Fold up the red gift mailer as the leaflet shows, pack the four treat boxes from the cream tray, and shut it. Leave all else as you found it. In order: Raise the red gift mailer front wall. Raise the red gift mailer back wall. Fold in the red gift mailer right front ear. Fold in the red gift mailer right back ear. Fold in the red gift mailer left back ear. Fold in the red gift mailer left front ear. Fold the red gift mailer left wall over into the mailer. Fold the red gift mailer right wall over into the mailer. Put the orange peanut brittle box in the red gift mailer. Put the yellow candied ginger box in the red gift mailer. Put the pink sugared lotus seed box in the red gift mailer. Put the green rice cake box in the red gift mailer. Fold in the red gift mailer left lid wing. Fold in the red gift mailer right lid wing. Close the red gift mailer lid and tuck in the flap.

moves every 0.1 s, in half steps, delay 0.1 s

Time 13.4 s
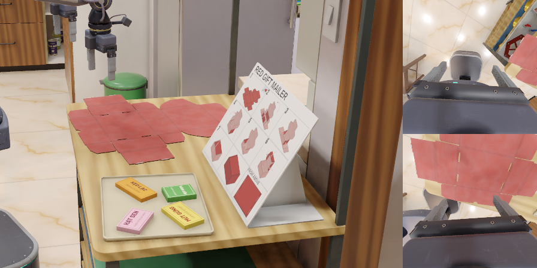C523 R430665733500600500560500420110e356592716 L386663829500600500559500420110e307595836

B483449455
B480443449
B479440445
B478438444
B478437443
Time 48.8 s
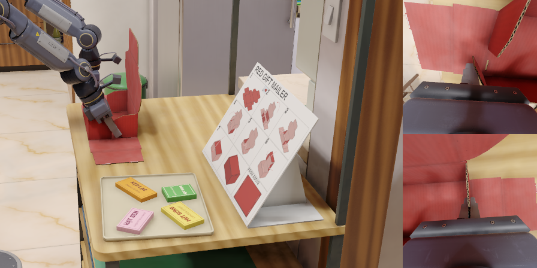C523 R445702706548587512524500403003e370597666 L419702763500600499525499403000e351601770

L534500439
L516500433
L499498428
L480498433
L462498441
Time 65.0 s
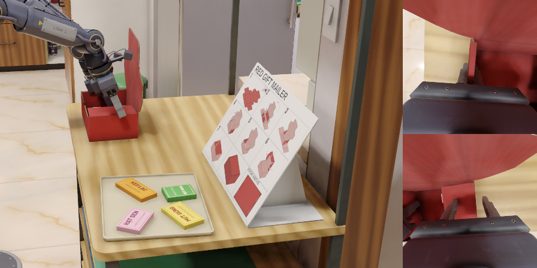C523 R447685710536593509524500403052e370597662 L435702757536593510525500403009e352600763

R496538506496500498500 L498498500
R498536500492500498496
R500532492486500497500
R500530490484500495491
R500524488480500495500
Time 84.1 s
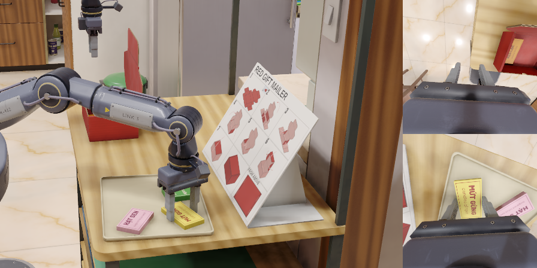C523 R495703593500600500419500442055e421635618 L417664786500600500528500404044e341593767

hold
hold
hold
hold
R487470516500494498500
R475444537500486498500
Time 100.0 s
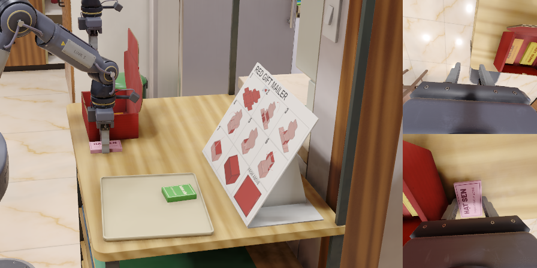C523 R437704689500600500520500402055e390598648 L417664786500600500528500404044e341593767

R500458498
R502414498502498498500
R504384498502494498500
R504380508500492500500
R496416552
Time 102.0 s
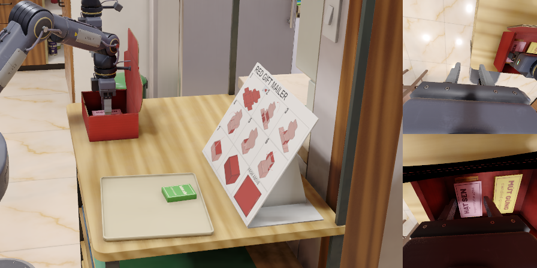C523 R432700741500600499524500403065e393611680 L417664786500600500528500404044e341593767

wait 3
R496460498
R492420494
R489394482
R491398462500498500505
R505436426
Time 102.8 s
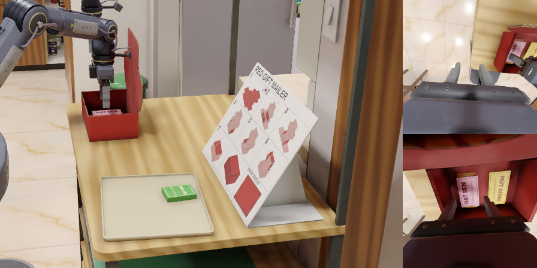C523 R431687739500600500524500403065e389606676 L417664786500600500528500404044e341593767

R516476391
R523498373
R523500369
R523502373
R525502371500500500500
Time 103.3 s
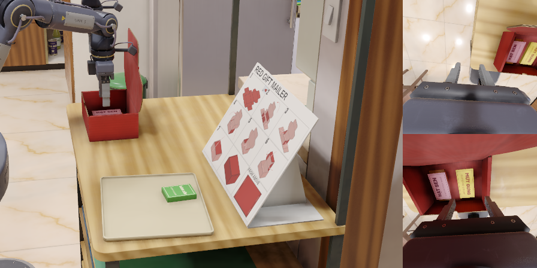C523 R435679712500600500525500403070e386597656 L417664786500600500528500404044e341593767

R525502373
R529502375
R542504379
R558508386498498500500
R572512395
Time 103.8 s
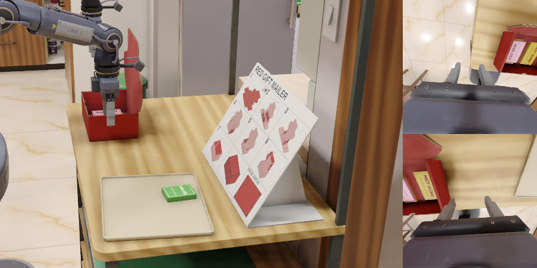C523 R443680679500600501525500403070e383594637 L417664786500600500528500404044e341593767

R578514399500496500500
R582516401
R584516401
R584516403500498498500
R582514403
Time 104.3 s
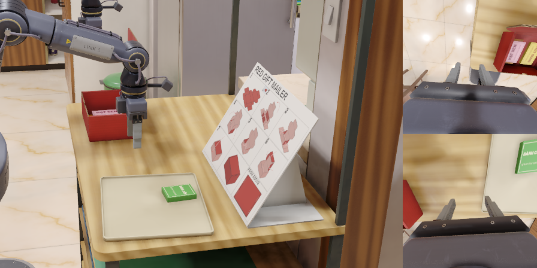C523 R464684652499600501528501404070e393599632 L417664786500600500528500404044e341593767

R580514403498498500500
R579514405498498500500
R573514413500498498500
R565512422500498498500
R544508446
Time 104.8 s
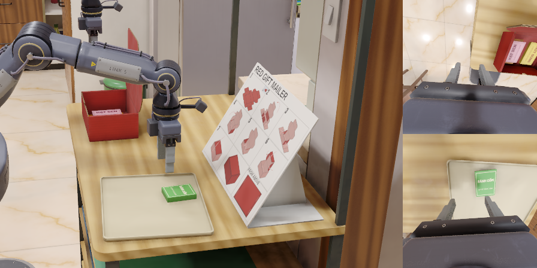C523 R485688627499600500530501405070e409613628 L417664786500600500528500404044e341593767

R525504471
R508500488
hold
hold
hold
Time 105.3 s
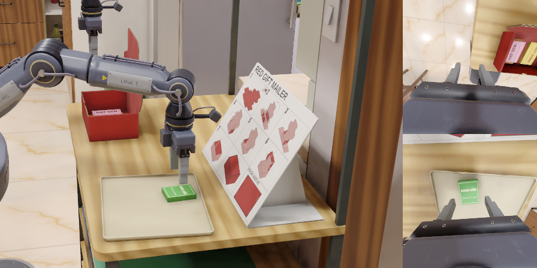C523 R492689619500600500530500405070e415621626 L417664786500600500528500404044e341593767

hold
hold
R500496502
hold
R498498502
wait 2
R498532500500500500505
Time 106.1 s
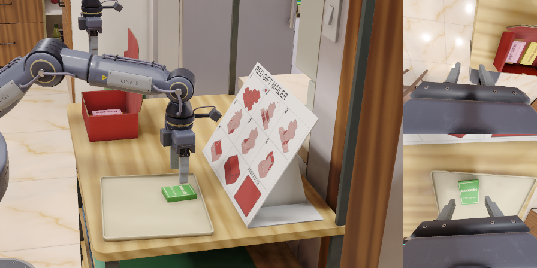C523 R492689619500600500530500405070e414621626 L417664786500600500528500404044e341593767

R498562502
R498568502
R498546500500500498460
R498526498500500498460
R498510500500500500460
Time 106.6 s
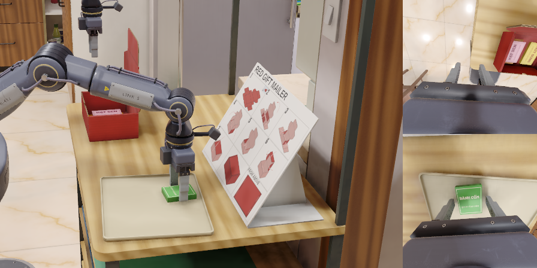C523 R492702619500600500530500405075e416623625 L417664786500600500528500404044e341593767

R498500500500500500460
R498498500500500500460
R498498500500500500490
R498498500500500500490
R498498500500500500490
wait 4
R486468513
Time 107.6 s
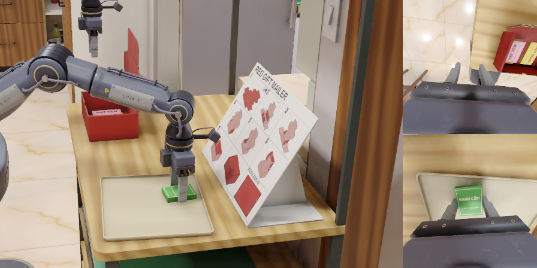C523 R492703619500600500530500405057e417624625 L417664786500600500528500404044e341593767

R471440531
R450432556500502498500
R433442576
R425452585500502502500
R421460591500502502500
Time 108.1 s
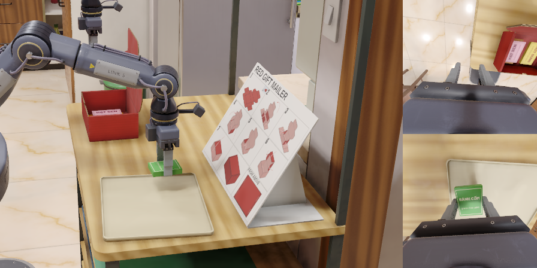C523 R481690632501600500529500404057e407611628 L417664786500600500528500404044e341593767

R417470593
R417476593500502500500
R419480593
R419482593500502502500
R419482593502504502500
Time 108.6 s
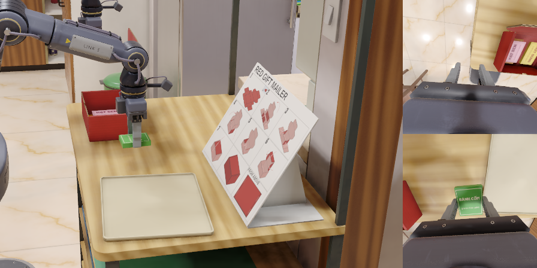C523 R460683657501600500528499404057e391598633 L417664786500600500528500404044e341593767

R421482593
R426484599
R438486604500502500500
R454490616
R472494619
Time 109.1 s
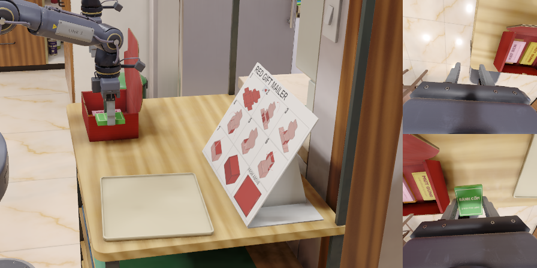C523 R441679685500600500525500403057e383594638 L417664786500600500528500404044e341593767

R480498621
R480502621
R484516607
R491538588
R500566550e520526557
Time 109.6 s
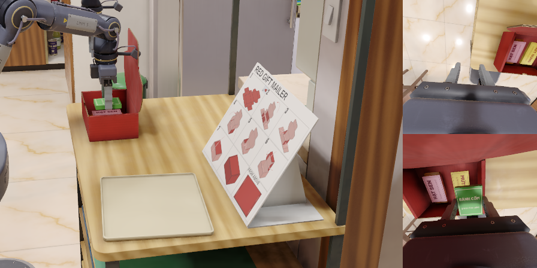C523 R436681715500600499525499403057e388598656 L417664786500600500528500404044e341593767

R505586518
R506576498
R504558496500502500511
R500528498
R498512498
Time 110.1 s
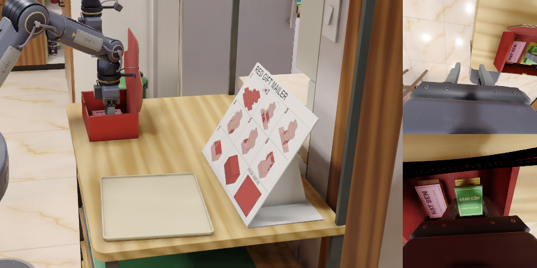C523 R438700720500600499524500403057e393604666 L417664786500600500528500404044e341593767

hold
hold
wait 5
R498500496
hold
hold
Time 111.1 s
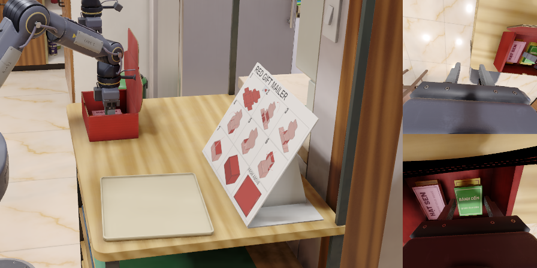C523 R437700719500600500524500403068e393604667 L417664786500600500528500404044e341593767

R500498498
hold
R498492498 L500498498500504500500
R496462496 L514496497498530498500
R494426492 L528494493498558496500
R493396484502496500500 L536494491498570494500
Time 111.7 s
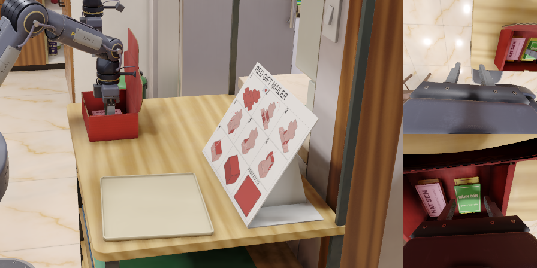C523 R437695719500600500524500403068e392603666 L419664786501600499513499401044e342594767

R491388472502490500476 L536494491496572494500
R502410446502470498500 L536492491496572494500
R515438422502446498500 L536494493496572494500
R525462409504434498500 L536494493496572494500
R529472409506430498500 L536494493498572494500
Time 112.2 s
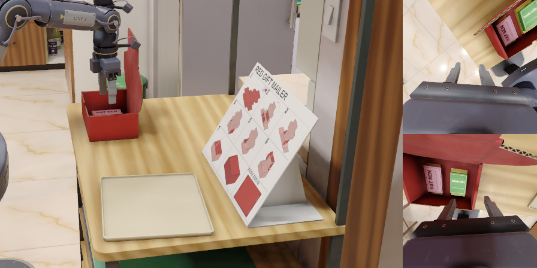C523 R439673706501600502551502414065e386596651 L429663784504600494449497414044e350597770

R529478409504430496500 L536494491498572494500
R529480417504430496500 L536494491496572494500
R536480435504430496500 L536494493496572494500
R546478454504428498500 L534494495496568494500
R555478482504428498500 L520496497498542496500
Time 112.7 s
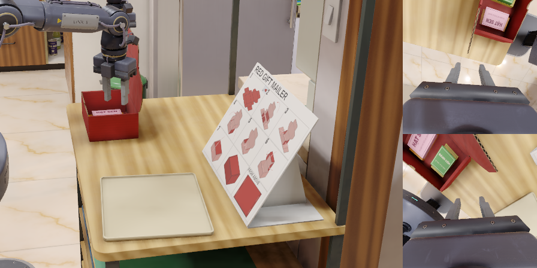C523 R448667685500600508593503462044e385595635 L439661782503599489407499464044e359603773

R560478504506430496500
R560478514506436496500
R553482516504444496500
R538488513502460498500 L498498498500500500500
R522492509502478498500
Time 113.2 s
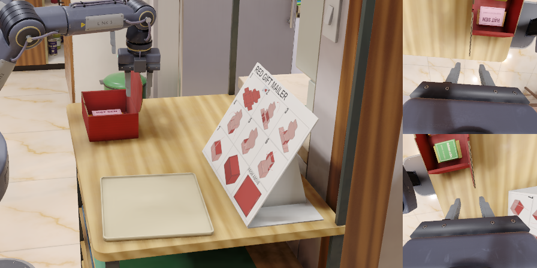C523 R463662687497599512598501519044e397602638 L441661782503599488403500476044e362605773

R508494502500490498500
R500498500
hold
hold
R491502528 L505504470
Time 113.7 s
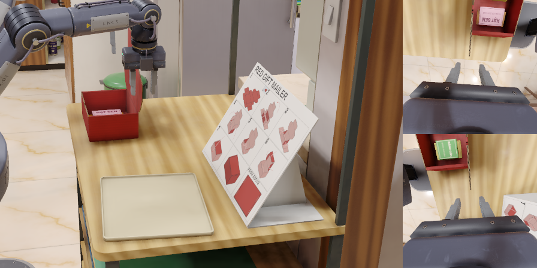C523 R465661687496599511597501526044e400604639 L441661782503599488403499476044e362605773

R484506553500500500460 L510506444500498500460
R482506557500500500460 L510506440500498500460
R486504542502500500460 L508504456500498500460
R491502522 L505502476500500500462
R496500506500500500466
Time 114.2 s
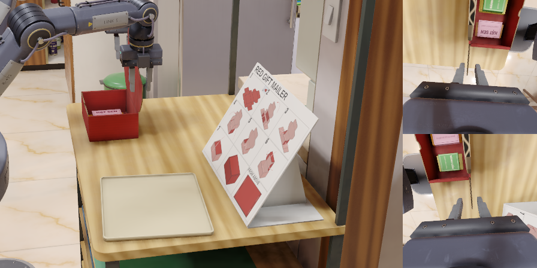C523 R462663699496599512597501526027e401605644 L443663771502599488403499475017e363604770

L498498500
R496498498500504500500 L496498498500496500500
R488498498500524500500 L488498496500476500500
R478498497500546500500 L478498491500452500500
R472498497500558498500 L474498487500442500500
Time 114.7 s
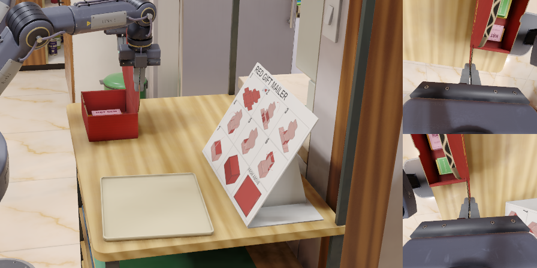C523 R461663698497599512599501514002e400604644 L442663770504599488407499464002e362603770

R470498501500560500500 L475498485500440500500
R472498505500562500500 L479498481500440502500
R474498507500560500500 L481498479500440502500
R474498509502558498500 L481498477500442498500
R472500511502558494500 L479500475500442494500
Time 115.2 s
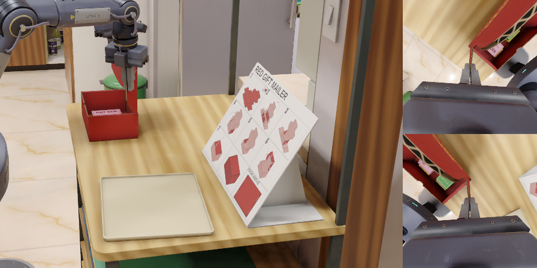C523 R454663699505599511592500460002e391598643 L437663766510599493440500420002e353597767

R470502511504560490500 L479502473500442490500
R470504513506558488500 L479504473500442488500
R469504515508558486500 L481506471499442486500
R471506515510558486500 L483506471497442484500
R473506517512558486500 L485508471497442484500
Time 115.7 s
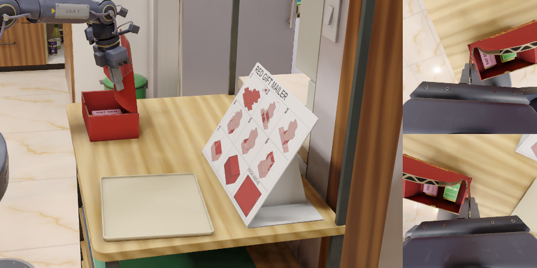C523 R446664703521597510557496418002e381593642 L432664759523597501489504401002e343592763

R477508517512556486500 L487510474495446482500
R476516511517546475500 L483518477497456470500
R472524503519532463500 L477524481502468458500
R470528497516516459500 L472528487506482456500
R476530493512508458500 L474532495508494458500
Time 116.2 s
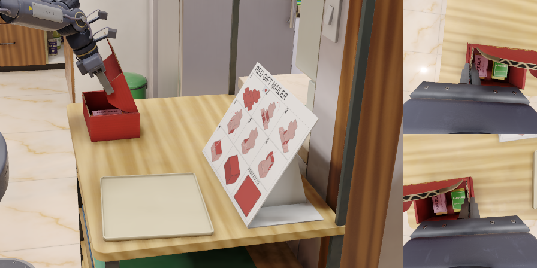C523 R440669707547588512521502402002e370589641 L428668753547587513529499404002e330590762

R480528493509502464516 L480530497507500464500
R486516493507502480500 L486516497503500480500
R496504496502502494500 L494504498
hold
hold
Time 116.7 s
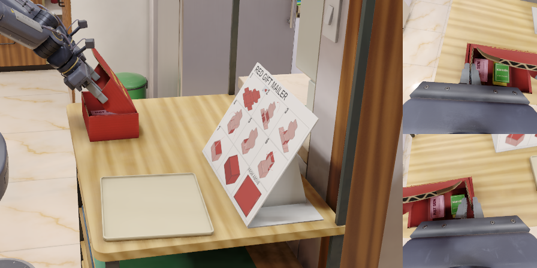C523 R436673706564575516521503402018e363588641 L424673752564575517529497404002e323590764

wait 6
L496498500
hold
hold
L498500498
R498498498
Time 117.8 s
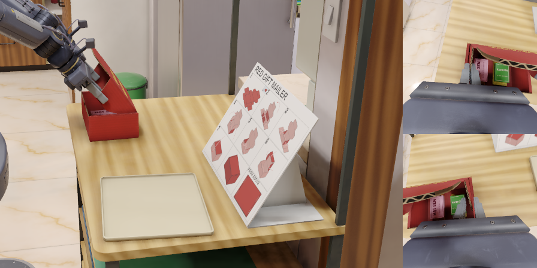C523 R436673706564575515520503402018e363588641 L424673752563575517529497404002e322590764

R482476493504500504500
R459448484510502512500
R459444478521506527500
R477464475533508541516
R493478476540508549500
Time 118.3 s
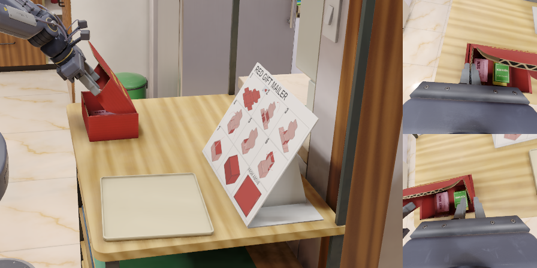C523 R430665703557580520518512402018e361588629 L424673752563575517529497404002e323590764

R499480478544508554500
R501480482544510554500
R501480484544510554500
R500480488544510552500
R502478492544510554500
